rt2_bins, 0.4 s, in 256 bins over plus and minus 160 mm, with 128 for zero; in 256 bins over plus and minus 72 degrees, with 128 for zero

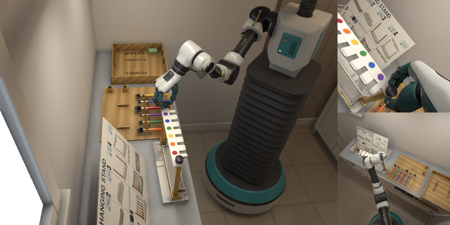R 662 -258 258, -1 0 -100, 93 -37 -1, 25, tips 16 26 124, 24 66 125, 6 68 125, -9 41 59, -22 39 53. Base. Camera 1378 243 1016, -61 -41 -68, -60 80 6

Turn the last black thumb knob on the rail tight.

0 128 127 128 128 128 213 201 127 131 128 127 126 129 128 124 128 127 128 134 128 128 133 128 128 128
